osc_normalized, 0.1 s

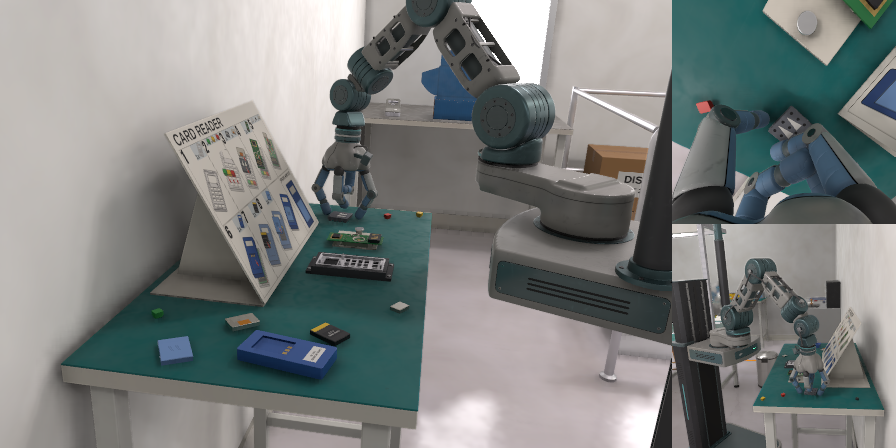R 598 -112 19, -2 8 -100, 97 22 0, 58, tips 0 -39 158, -10 0 139, 0 38 158, 23 0 98. Base. Camera -94 1029 429, 50 -81 -32, -84 -54 3

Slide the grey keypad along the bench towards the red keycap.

[-0.001, 0.000, 0.039, 0.000, 0.000, 0.000, 0.26, 0.000, 0.000, 0.000, 0.000, 0.000, 0.000, 0.000, -0.007, 0.003, 0.000, 0.000, 0.000, 0.000, 0.000, 0.000]
